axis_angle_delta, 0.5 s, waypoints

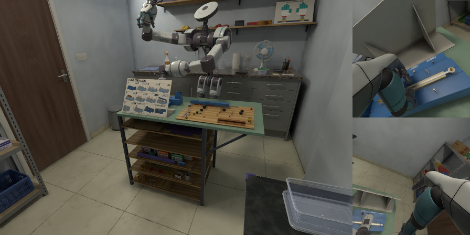R 649 -221 1495, 0 0 -100, 100 0 0, 119, tips 21 -14 152, 30 130 154, 6 130 155. L 662 -123 889, 0 1 -100, -91 -41 0, 6, tips 24 -39 133, 26 -76 135, 9 -54 88. Base. Camera 1834 1043 1395, -70 -58 -41, -63 78 -4

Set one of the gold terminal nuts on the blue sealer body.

right position: 0.0 0.0 0.0; thumb: 0.0 0.0 0.0
left position: 0.0 0.0 1.7; gripper: 0.6; thumb: 0.0 0.1 0.0; index: 0.0 -0.1 0.0; middle: 0.0 0.0 0.4
base: 0.0 0.0 0.0
